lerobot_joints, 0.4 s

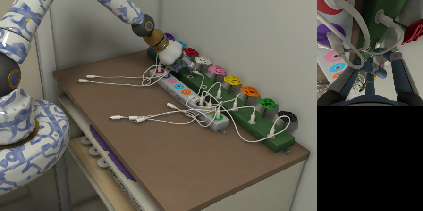R joints -39 50 -35 96 15 4 24, 704 84 905, 65 -17 -74, 72 -19 67, 26, tips 0 29 102, 15 9 146, -14 8 146. Torso joints 539. Base. Camera -67 -922 1585, 45 70 -55, 85 -52 4
{"j1.pos": -39.3, "j2.pos": 49.8, "j3.pos": -34.7, "j4.pos": 95.8, "j5.pos": 14.7, "j6.pos": 4.5, "j7.pos": 24.0, "grip.pos": 18, "thumb_x.pos": 0.0, "thumb_y.pos": 28.7, "thumb_z.pos": 102.3, "index_x.pos": 15.3, "index_y.pos": 8.8, "index_z.pos": 146.3, "middle_x.pos": -14.2, "middle_y.pos": 8.4, "middle_z.pos": 146.2, "t1.pos": 539.1, "forward.pos": 0.0, "left.pos": 0.0, "turn_left.pos": 0.0}

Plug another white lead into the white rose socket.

{"j1.pos": -29.0, "j2.pos": 41.9, "j3.pos": -28.4, "j4.pos": 88.2, "j5.pos": 8.1, "j6.pos": 30.4, "j7.pos": 10.8, "grip.pos": 18, "thumb_x.pos": 0.0, "thumb_y.pos": 28.5, "thumb_z.pos": 102.0, "index_x.pos": 15.4, "index_y.pos": 9.0, "index_z.pos": 146.2, "middle_x.pos": -14.8, "middle_y.pos": 8.8, "middle_z.pos": 145.9, "t1.pos": 539.0, "forward.pos": 0.0, "left.pos": 0.0, "turn_left.pos": 0.0}
